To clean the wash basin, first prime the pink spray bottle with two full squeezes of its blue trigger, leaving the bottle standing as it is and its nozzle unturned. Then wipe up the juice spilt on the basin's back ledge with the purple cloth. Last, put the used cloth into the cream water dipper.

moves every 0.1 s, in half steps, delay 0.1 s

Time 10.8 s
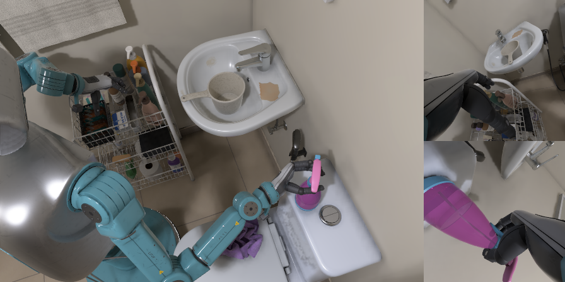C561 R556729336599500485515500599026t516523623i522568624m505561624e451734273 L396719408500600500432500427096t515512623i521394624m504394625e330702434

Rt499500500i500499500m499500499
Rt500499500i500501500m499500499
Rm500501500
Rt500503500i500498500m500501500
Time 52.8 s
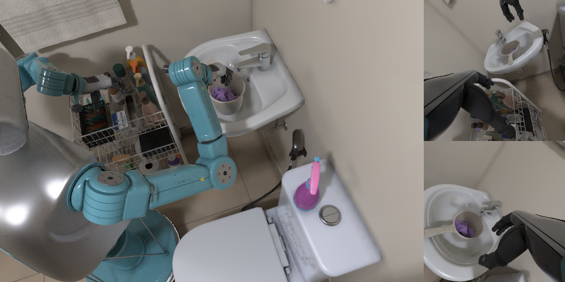C561 R484714410500600500568500574062t515508625i521585625m504585625e483713339 L396719408500600500432500427096t515512623i521394624m504394625e329702434

hold
hold
hold
hold
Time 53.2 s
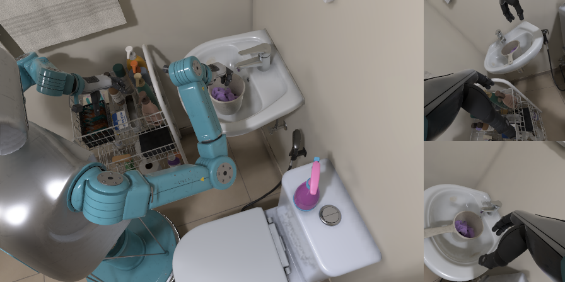C561 R484714410500600500568500574062t515508625i521585625m504585625e483713339 L396719408500600500432500427096t515512623i521394624m504394625e329702434

done
